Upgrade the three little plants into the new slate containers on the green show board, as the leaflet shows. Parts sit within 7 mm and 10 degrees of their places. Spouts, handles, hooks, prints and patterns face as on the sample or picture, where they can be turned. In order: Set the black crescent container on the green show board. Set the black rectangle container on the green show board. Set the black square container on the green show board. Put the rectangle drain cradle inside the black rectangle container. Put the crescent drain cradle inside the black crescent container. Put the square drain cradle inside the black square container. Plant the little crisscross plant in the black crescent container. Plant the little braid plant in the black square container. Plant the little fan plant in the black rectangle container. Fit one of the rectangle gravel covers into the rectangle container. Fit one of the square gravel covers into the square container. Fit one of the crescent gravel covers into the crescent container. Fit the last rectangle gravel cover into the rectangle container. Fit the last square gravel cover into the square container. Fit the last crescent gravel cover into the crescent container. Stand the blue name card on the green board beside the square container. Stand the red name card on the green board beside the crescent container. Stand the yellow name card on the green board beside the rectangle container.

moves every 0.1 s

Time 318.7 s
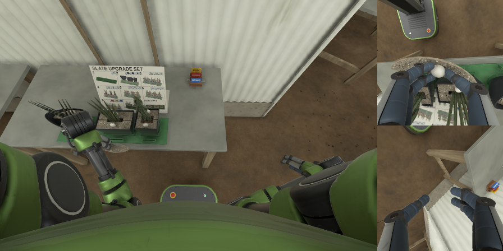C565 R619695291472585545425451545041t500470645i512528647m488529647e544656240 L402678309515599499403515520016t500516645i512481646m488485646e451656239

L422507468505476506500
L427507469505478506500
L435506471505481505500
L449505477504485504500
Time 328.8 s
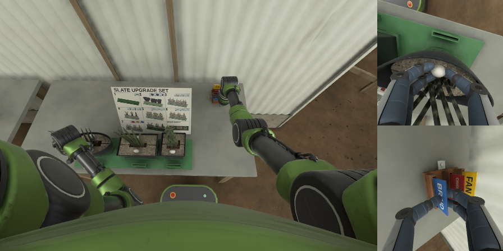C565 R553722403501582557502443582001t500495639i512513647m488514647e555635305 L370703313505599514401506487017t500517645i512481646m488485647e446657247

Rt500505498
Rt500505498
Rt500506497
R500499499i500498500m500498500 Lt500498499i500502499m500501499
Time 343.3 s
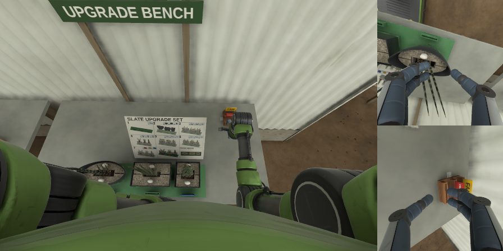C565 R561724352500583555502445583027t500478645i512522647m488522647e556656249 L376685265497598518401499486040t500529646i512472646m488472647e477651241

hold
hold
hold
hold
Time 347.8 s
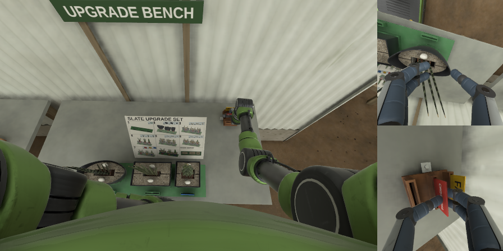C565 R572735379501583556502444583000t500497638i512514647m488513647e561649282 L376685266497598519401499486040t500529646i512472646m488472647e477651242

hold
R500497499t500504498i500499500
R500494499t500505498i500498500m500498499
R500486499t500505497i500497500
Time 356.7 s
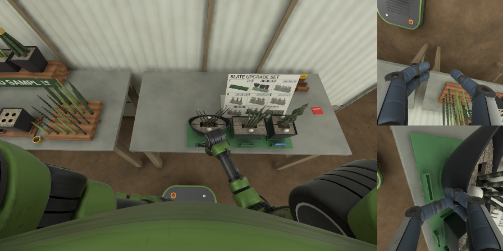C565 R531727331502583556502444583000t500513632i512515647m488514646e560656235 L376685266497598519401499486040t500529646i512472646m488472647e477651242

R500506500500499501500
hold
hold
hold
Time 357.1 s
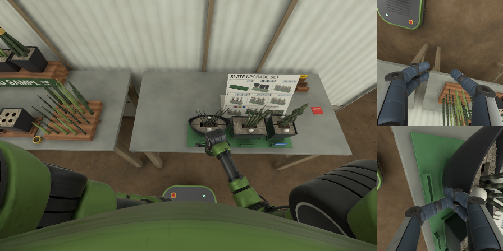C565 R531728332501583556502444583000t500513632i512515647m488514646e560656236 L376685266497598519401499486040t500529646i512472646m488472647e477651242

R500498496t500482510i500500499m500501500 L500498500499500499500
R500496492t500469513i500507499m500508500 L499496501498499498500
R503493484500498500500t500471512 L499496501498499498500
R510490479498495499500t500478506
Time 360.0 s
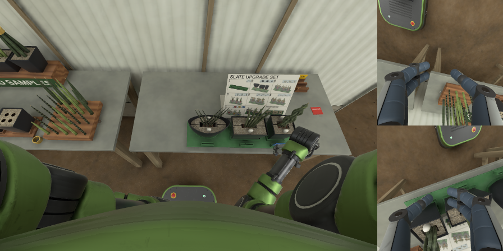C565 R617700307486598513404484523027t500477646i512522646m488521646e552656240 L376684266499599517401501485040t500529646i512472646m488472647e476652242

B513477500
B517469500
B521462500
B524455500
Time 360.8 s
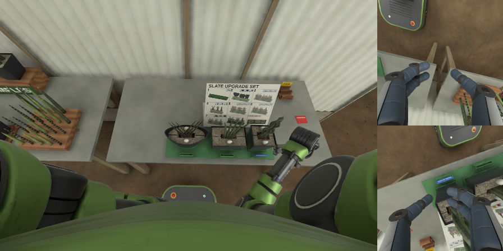C565 R617701307486598513404484523027t500477646i512522646m488521646e551656240 L376684266499599517401501485040t500529646i512472646m488472647e475652242

B533438500
B534437500
B534438500
B532440500
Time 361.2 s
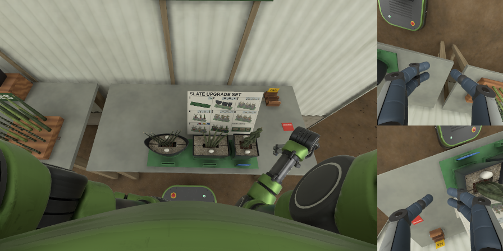C565 R616701307486598513404483523027t500477646i512522646m488521646e550656240 L376684266498599517401501485040t500529646i512472646m488472647e475652242

B530443500
B529447500
B527452501
B523457501
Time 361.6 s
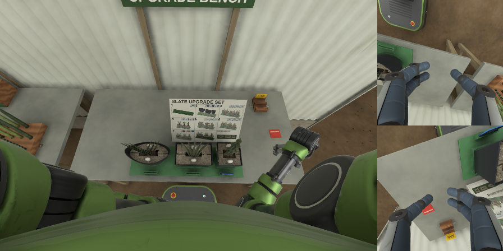C565 R616701307486598513404483523027t500477646i512522646m488521646e550656240 L375684266498599516401501485040t500529646i512472646m488472647e474652241

B519464500
B516471500
B512478500
B508486500
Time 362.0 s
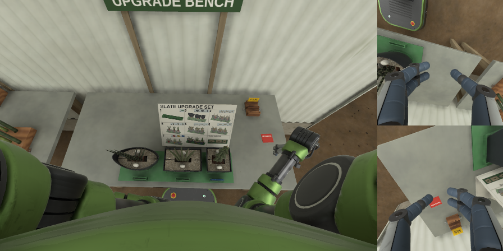C565 R616701306486598513404483523027t500477646i512522646m488521646e549656239 L375684266498599516401501485040t500529646i512472646m488472647e473652241

B503494500
hold
hold
hold
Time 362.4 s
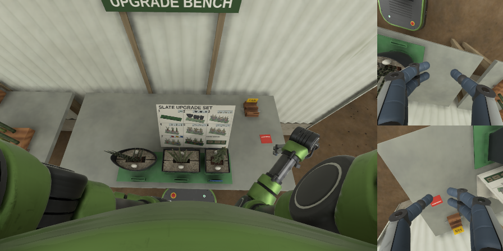C565 R616701307486598513404484523027t500477646i512522646m488521646e551656240 L376684266499599517401501485040t500529646i512472646m488472647e475652242

hold
hold
R502502503t500497499i500503500m500504500 L501499500
R502504506499499499500t500488499i500512500m500512500
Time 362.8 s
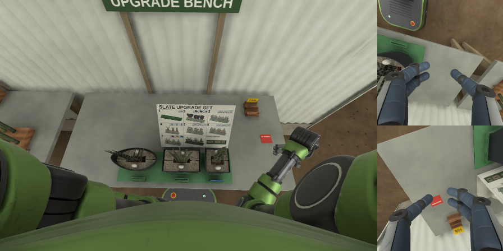C565 R616701307486598513404483523028t500477646i512522646m488522646e551656240 L376684266498599517401501485040t500529646i512472646m488472647e475652242

R503508513499497499500t500480500i500520500m500520500
R505513521498496498500t500475500i500525500m500525500 L498500499
R508521533498494497500t500476500i500525500m500525500
R512528544497492495500
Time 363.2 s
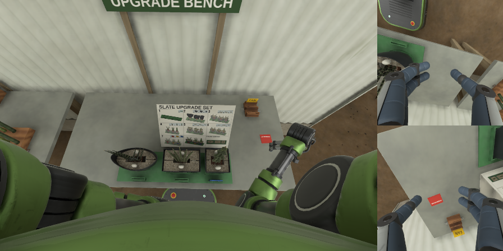C565 R618704312487599511403485520072t500455646i512543647m488544647e555657244 L376684266499599517401501485040t500529646i512472646m488472647e475652242

R514534554496490494500t500491500
R515538559495489493500
R515540560495488493500
R514540558496488493500
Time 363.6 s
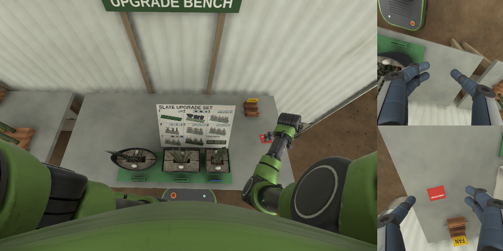C565 R624718332494600503400494508097t500442646i512556647m488556646e564655259 L375684266498599517401501485040t500529646i512472646m488472647e474652242

R511538550498490494500
R507536538499492495500
R504529522500495497500
R501521509
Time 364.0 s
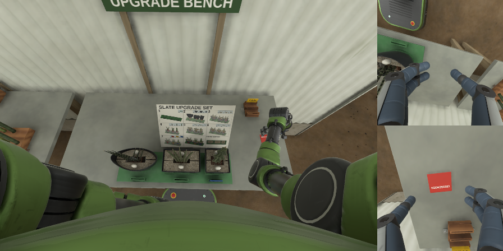C565 R627731346499600499400499497097t500442646i512556647m488556646e570651272 L375684266498599517401501485040t500529646i512472646m488472647e474652241

hold
R500504499
hold
hold
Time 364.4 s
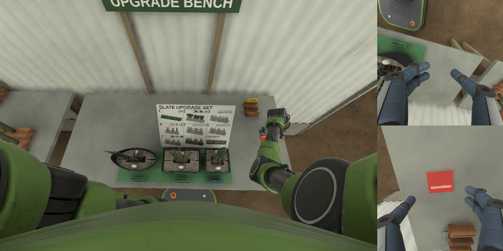C565 R627733347500600500400500497097t500442646i512556647m488556646e571651274 L375684266498599517401501485040t500529646i512472646m488472647e475652242

hold
R499503499
R499507499
R499515498
R499521498
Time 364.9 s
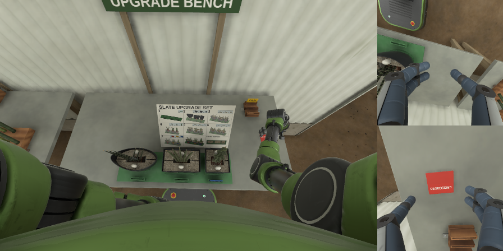C565 R627736347500600500400500497097t500442646i512556647m488556646e571651275 L375684266498599517401501485040t500529646i512472646m488472647e475652241

R499523498
R499521499
R500518499
R499515499
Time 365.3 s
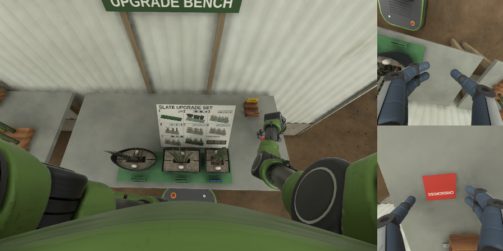C565 R627744347500600500400500497097t500442646i512556647m488556646e573649278 L375684266498599517401501485040t500529646i512472646m488472647e475652241

R500510500
R499507499
hold
R500501499
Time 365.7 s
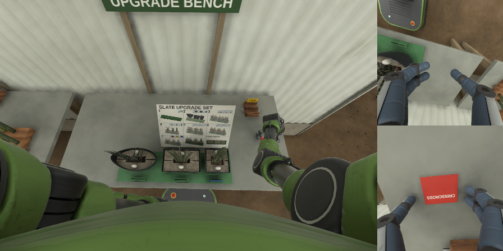C565 R627747347500600500400500497097t500442646i512556647m488556646e574648280 L375684266498599517401501485040t500529646i512472646m488472647e475652241

hold
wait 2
Rt500505500i500495500m500495500
hold
Rt500505500i500495500m500494500
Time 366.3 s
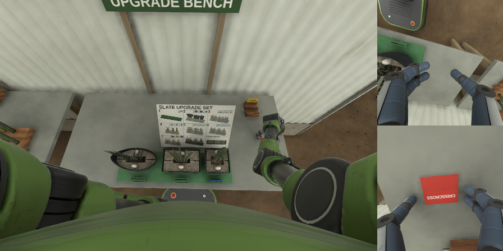C565 R627747347500600500400500497092t500445646i512554646m488554646e574648280 L375684266498599517401501485040t500529646i512472646m488472647e475652241

Rt500505500i500494500m500494500
Rt500505500i500494500m500494500
Rt500505500i500494500m500494500
Rt500505500i500494500m500494500
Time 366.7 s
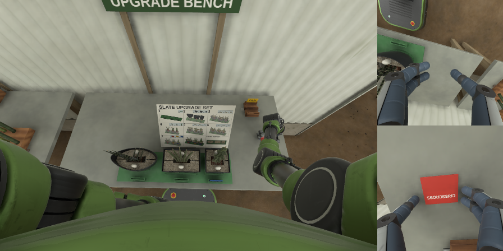C565 R627747347500600500400500497081t500451645i512549646m488548646e574648280 L375684266498599517401501485040t500529646i512472646m488472647e475652242

Rt500505500i500494500m500494500
Rt500505500i500494500m500494500
Rt500505500i500494500m500495500
Rt500505500i500495500m500495500
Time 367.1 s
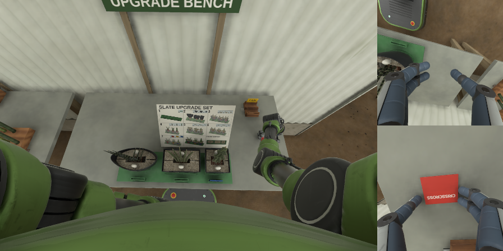C565 R627747347500600500400500497069t500456645i512542646m488541646e574648280 L375684266498599517401501485040t500529646i512472646m488472647e475652242

Rt500505500i500495500m500495500
Rt500505500i500495500m500495500
Rt500505500i500495500m500495500
Rt500501500i500495500m500495500
Rt500501500i500499500m500499500
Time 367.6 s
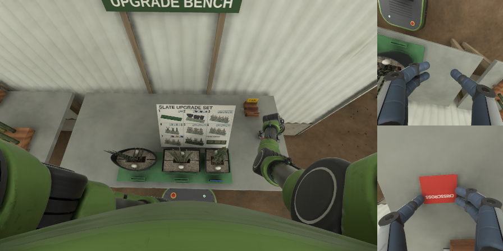C565 R627747347500600500400500497060t500460645i512537646m488536646e574648280 L375684266498599517401501485040t500529646i512472646m488472647e475652242

Rt500505500i500497500m500497500
Rt500507499i500496500m500496500
R500498499
R500495499t500506500i500495500m500495500
R498488500502500500500t500505500i500495500m500495500
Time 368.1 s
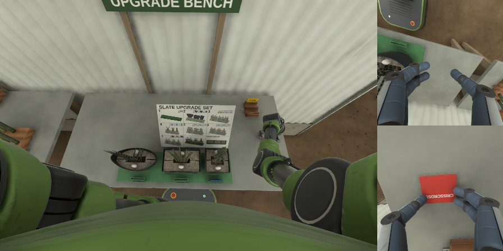C565 R627746347500600500400500497051t500466645i512534646m488533646e574648279 L375684266498599517401501485040t500529646i512472646m488472647e475652241

R496479503505502499500t500504500i500495500m500495500
R489469505512504498500
R482459507520506496500
R473450508527507496500t500505499m500496499 L499500498
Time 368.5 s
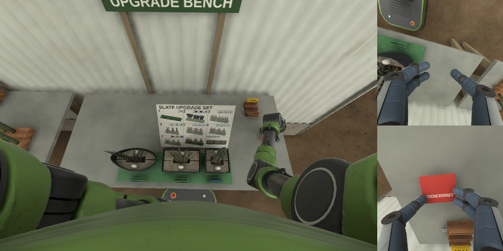C565 R624737349502599511400502500050t500466645i512533647m488533647e568652270 L375684266498599516401501485040t500529646i512472646m488472647e474652241

R466442508531508495500
R461436507533508496500
R459434506532508497500
R458434505530507498500
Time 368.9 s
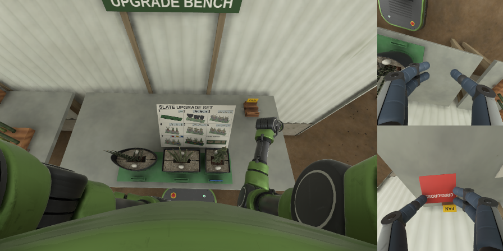C565 R611714353511587549401505513050t500466645i512533647m488533647e558657250 L376684266498599516401501485040t500529646i512472646m488472647e475652242

R457434505527506498500
R456434503524506498500
R456434502521505499500
R455435500519504499500
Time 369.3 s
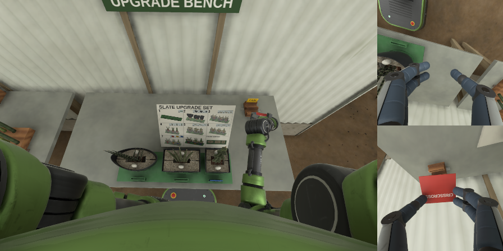C565 R598695355516572567402504520050t500466645i512533647m488533647e554656236 L376684266498599516401501485040t500529646i512472646m488472647e475652242

R454436499517503499500
R453438496515503498500
R451439494514502498500
R450441491513501497500
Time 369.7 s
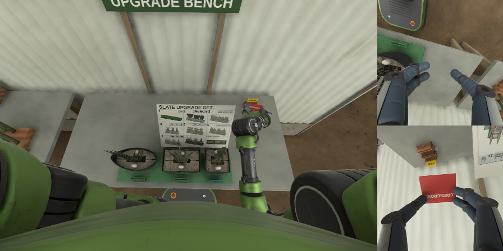C565 R580670354521557580403502524050t500466645i512533647m488533647e557655230 L376684266498599517401501485040t500529646i512472646m488472647e475652242

R448442489512501497500
R447444487511501496500
R446445485510500496500
R448450485509500496500
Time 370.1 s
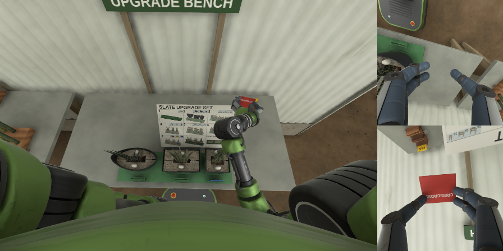C565 R562651350524545586403503526050t500466645i512533647m488533647e562655230 L376684266498599517401501485040t500529646i512472646m488472647e475652242

R454456486507500497500
R464466488505500498500
R475477492
R485486495
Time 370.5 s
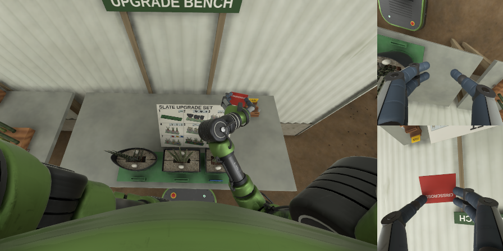C565 R551640346525540588404504526050t500466645i512533647m488533647e562656236 L376684266499599517401501485040t500529646i512472646m488472647e475652242

hold
hold
R500499499501499500500
hold
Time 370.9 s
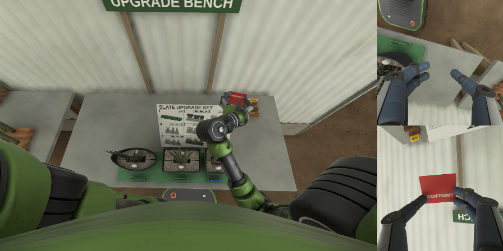C565 R550639346525539589403504526050t500466645i512533647m488533647e562656237 L376684266499599517401501485040t500529646i512472646m488472647e475652242

hold
R500500499500500500500
B499501500
B497505500
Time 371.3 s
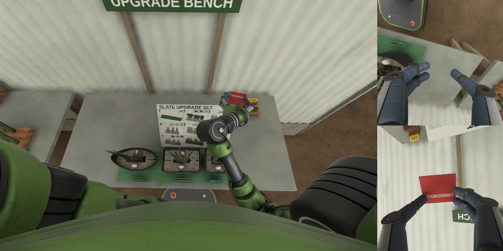C565 R550639346525539589403504525050t500466645i512533647m488533647e562656237 L375684266498599517401501485040t500529646i512472646m488472647e475652242

B492512500
B487520500
B481528500
B476536500
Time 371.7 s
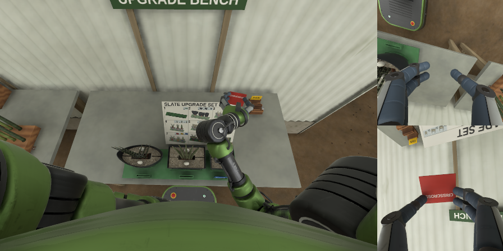C565 R549639345525539589403504525050t500466645i512533647m488533647e562656237 L375683265498599516401501485040t500529646i512472646m488472647e475652242

B471543500
B467548500
B465552500
B463555499
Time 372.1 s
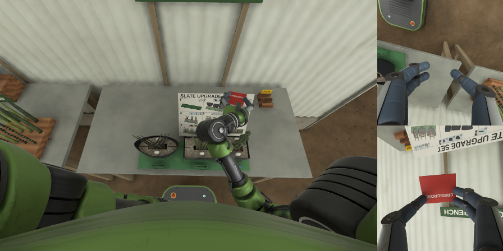C565 R549639346525539589403504525050t500466645i512533647m488533647e565656239 L375684266498599517401501485040t500529646i512472646m488472647e478652244

B462557499
B461557500
B462556500
B464554500
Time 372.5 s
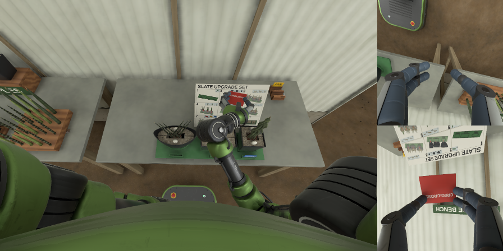C565 R550639346525539589403504525050t500466645i512533647m488533647e566656239 L376684266499599517401501485040t500529646i512472646m488472647e478652244

B466551500
B469547500
B473541500
B477534500
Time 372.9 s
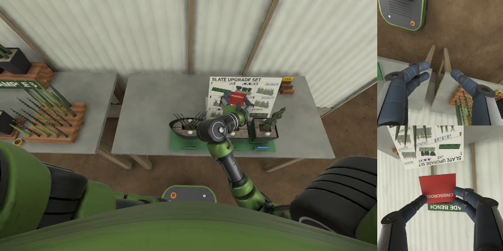C565 R550639346525539589403504525050t500466645i512533647m488533647e563656238 L376684266499599517401501485040t500529646i512472646m488472647e476652243

B482526500
B488518500
B494509500
hold
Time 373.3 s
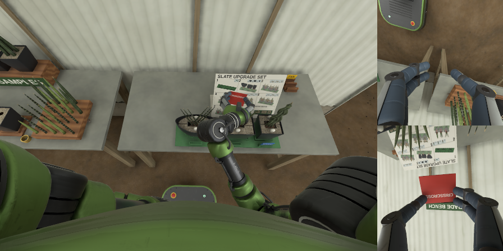C565 R550639346525539589403504525050t500466645i512533647m488533647e564656238 L377684267499599517401501485040t500529646i512472646m488472647e477652243

hold
hold
hold
hold
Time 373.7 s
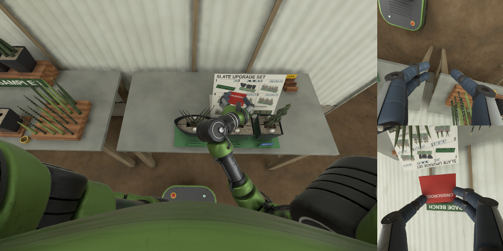C565 R549639346525539589403504525050t500466645i512533647m488533647e561656236 L375684266498599516401501485040t500529646i512472646m488472647e474652241

hold
R499501498 L499502498
R501509499e500509500 L501509499e500509500
R502518500e500518500 L501518500e500518500
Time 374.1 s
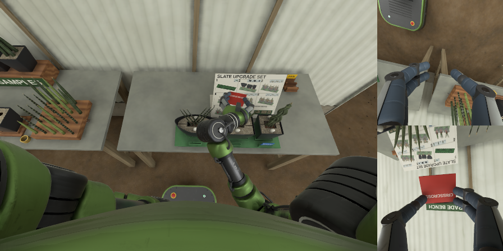C565 R550639346525539589403504525050t500466645i512533647m488533647e563655237 L376684266499599517401501485040t500529646i512472646m488472647e475651242

R501527500e500525499 L501526500e500525500
R500529500e501526499 L500529500e501526500
R500528499e501526499 L500528499e501526500
R500522499e499527501 L500522499e499527500
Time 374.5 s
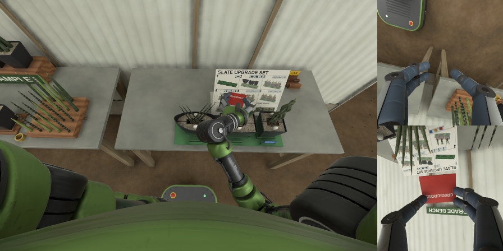C565 R549640346525539589403504525050t500466645i512533647m488533647e562656236 L375685266499599517401501485040t500529646i512472646m488472647e475652242

R500513498e499519502 L500513499e499519500
hold
hold
L501500499
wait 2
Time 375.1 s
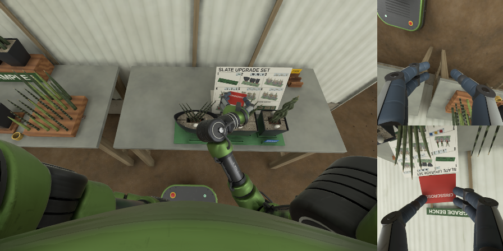C565 R549639346525539589403504525050t500466645i512533647m488533647e562656237 L376684266499599517401501485040t500529646i512472646m488472647e475652242

hold
R499503499501500500500 L500499500499500499500
R496507497502500500500
R491516494504499499500 L499499501499500499500
R485525491506499499500 L500500500
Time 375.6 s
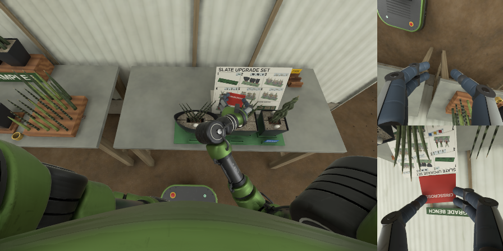C565 R548641345525537589403504525050t500466645i512533647m488533647e563656236 L376684266499599516401502485040t500529646i512472646m488472647e474652242

R478540486509498499500
R471552482511497499500
R467563478513495498500
R464567477513494498500
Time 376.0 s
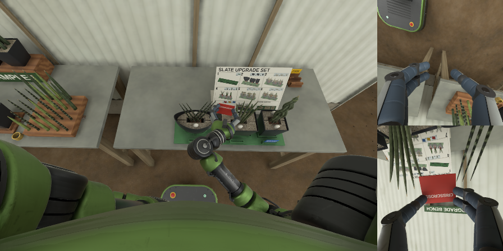C565 R539657340523526594403502523050t500466645i512533647m488533647e570655232 L376684266500599515401502485040t500529646i512472646m488472647e474652242

R464570476513493499500
R463570476512492499500
R464571477511492500500
R464571480510491500500
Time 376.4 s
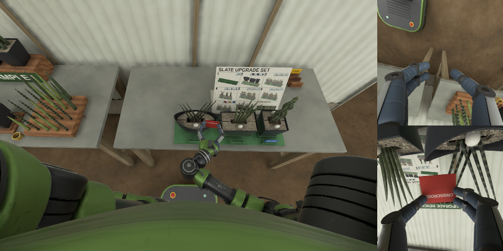C565 R526680332515511598401502515050t500466645i512533647m488533647e572655236 L376684266500599515401502485040t500529646i512472646m488472647e474652242

R465570485509491500500
R468569490507491500500
R473563497505493500500
R479555502502494501500
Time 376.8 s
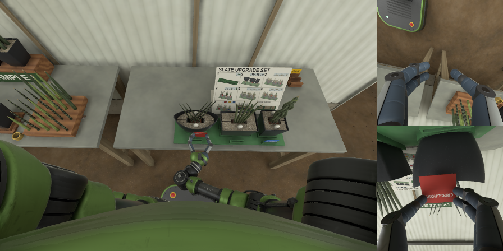C565 R515703329505500600400501505050t500466645i512533647m488533647e560657244 L376684266500599515401502485040t500529646i512472646m488472647e474652242

R488541504
R496528503
R500515502
hold
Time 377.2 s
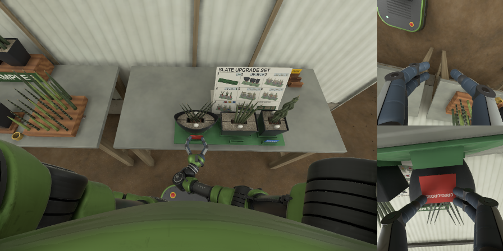C565 R512715330502500600400500502050t500466645i512533647m488533647e550656248 L376684266500599515401502485040t500529646i512472646m488472647e474652241

hold
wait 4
L501499500
R501500500
hold
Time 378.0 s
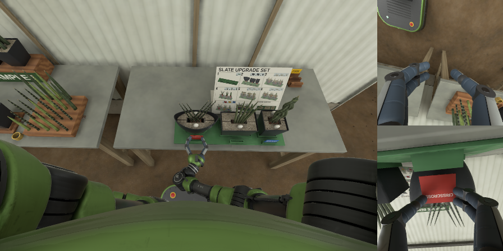C565 R512715330502500600400500502050t500466645i512533647m488533647e550656249 L376684267500599515401502485040t500529646i512472646m488472647e474652242

hold
hold
R500501500
R500504501
R500507502500499499500
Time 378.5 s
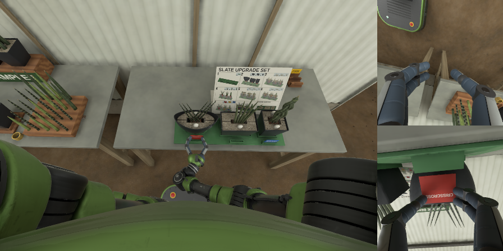C565 R512716331502500600400500502050t500466645i512533647m488533647e549656249 L376684267500599515401502485040t500529646i512472646m488472647e474652241

R500510503
R500512503
R500512502
R501512500499500500500
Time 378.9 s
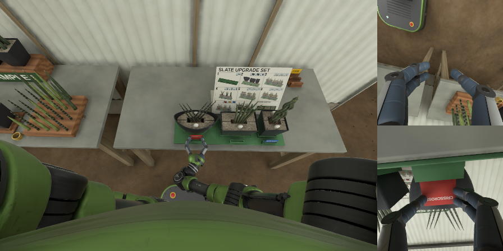C565 R511720332501500600400501501050t500466645i512533647m488533647e545656251 L376684267500599515401502485040t500529646i512472646m488472647e474652242

R501510499
R501508499
R500506500
hold
